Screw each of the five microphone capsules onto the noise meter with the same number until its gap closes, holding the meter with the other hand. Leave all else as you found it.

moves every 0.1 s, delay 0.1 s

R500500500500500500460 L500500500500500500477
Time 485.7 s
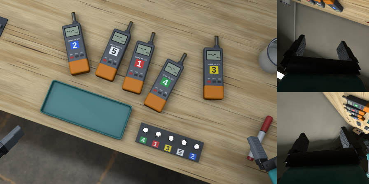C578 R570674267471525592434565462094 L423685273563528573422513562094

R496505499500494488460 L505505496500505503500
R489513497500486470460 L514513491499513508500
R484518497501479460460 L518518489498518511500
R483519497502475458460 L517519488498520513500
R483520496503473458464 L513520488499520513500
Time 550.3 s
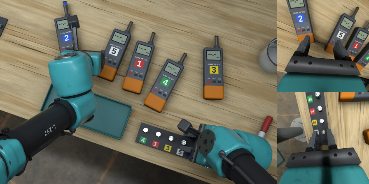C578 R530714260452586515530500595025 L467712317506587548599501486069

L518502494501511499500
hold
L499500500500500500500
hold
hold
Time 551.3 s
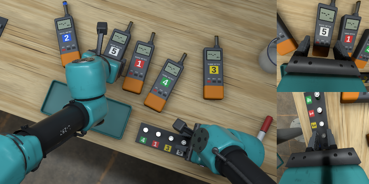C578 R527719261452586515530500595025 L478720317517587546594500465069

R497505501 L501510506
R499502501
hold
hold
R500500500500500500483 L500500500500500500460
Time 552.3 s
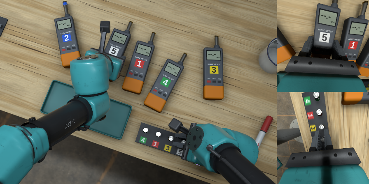C578 R526722261452586515530500595012 L479725320517587546594500465054

L500500500500500500490
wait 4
R500494500 L500488500
R500486500 L501475500
R500475501499500502500 L501464497501502500500
R501468504498500506500 L503463493501505500500
R502468508497500511500 L505471486501510500500
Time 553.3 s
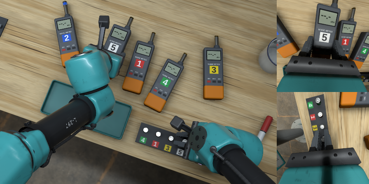C578 R526714262450585514530502595012 L479714319519587546593500463054

R502473512496500515500 L508485479500514500500
R501475514496499517500 L508491474501516499500
R502476514495499518500 L510493473501517498500
R502476514495499518500 L509494473502517498500
R503477514495499517500 L509495474502517499500
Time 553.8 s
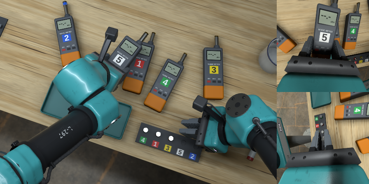C578 R527699268428569507527518595012 L484706307533585541579499439054

R502477513495498516500 L508494475503516498500
R503477513495498516500 L509495474503515497500
R502478512495499515500 L508495476503513496500
R503480511495499514500 L508495478504511494500
R502482510495498514500 L507495480505509492500
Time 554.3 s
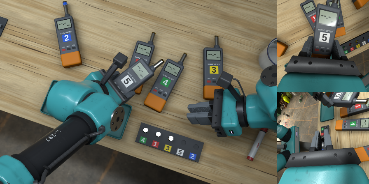C578 R528686275411546500517533593012 L489704293548581535559499420054

R503482510495498513500 L507494480505507491500
R502482510495498513500 L507494481504506490500
R502482510496498512500 L507495481504507490500
R502483510496498512500 L507494480505507489500
R501483509495498512500 L507494478506507488500
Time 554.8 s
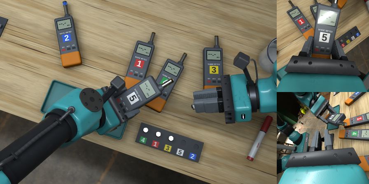C578 R529676281403524493504543590012 L493701282565567535548498412054

R496490505496498510500 L508493476507507487500
R489500500498499506500 L509492474508508486500
R489504497499500503500 L506494480506506488500
R494502498 L502497491503503494500
hold
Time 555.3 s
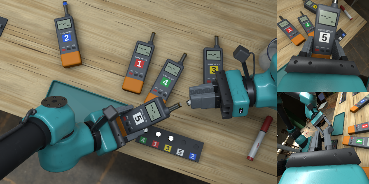C578 R526674282401511490497548588012 L497697271581548534538500408054

hold
R500501500
R496503499500499501500
R492505497
R493504498
hold
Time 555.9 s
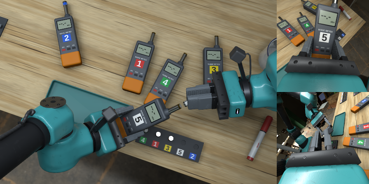C578 R524675281401510489495548588012 L497697271582547533538500407054

R500501500499500500500
hold
R500500500
hold
R499501500
R498502499
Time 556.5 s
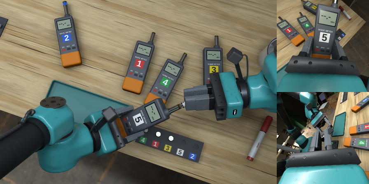C578 R523675281401510489495548587012 L497697271582547533538500407054

R497502499
R498501499
R498501499
R498501500499501499500
R499501501494504497500
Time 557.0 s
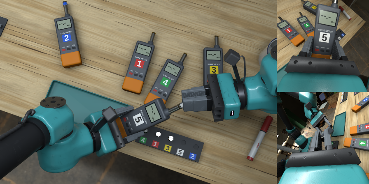C578 R522676281401510489496548587012 L497697271582547533538500407054

R500501501487509494500
R500502501480513492500
R500502502475517490500
R500503503473518489500
R501502502473518489500
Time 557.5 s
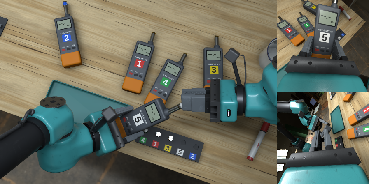C578 R522677282403524506522573565012 L497697271582547533538500407054

R501503501474518489500
R501503501473518489500
R501503501473518489500
R502503501473518489500
R502503500473518489500
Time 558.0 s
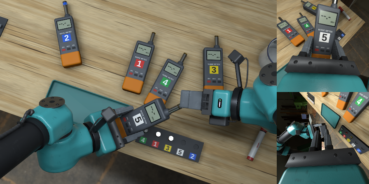C578 R523678282415550519552585510012 L497697271582546533538500407054

R502503500473518489500
R501502499474518489500
R502502499474518489500
R501502498473518489500
R501502498473518489500
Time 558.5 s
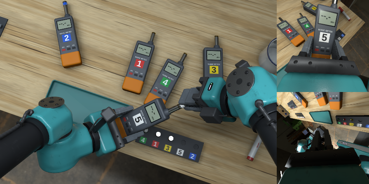C578 R524680282432572514562566457012 L497697271582546534538500407054

R501502497473518489500
R502502497472518489500
R502501497472518489500
R501500497472518489500
R500500496473518489500
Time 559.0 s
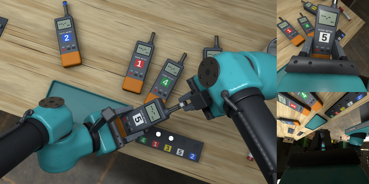C578 R525681281451587493548520415012 L497697271582546534538500408054

R500500496473518489500
R500499496473518490500
R500499496474517490500
R500499498484511494500
hold
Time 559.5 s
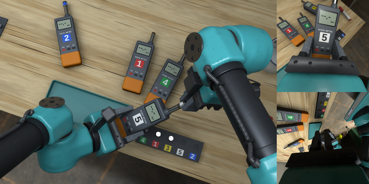C578 R526681279463585462514464408012 L497697271582546534538500408054

R499500499
R499500500500500500500
R499500500500500500515
hold
hold
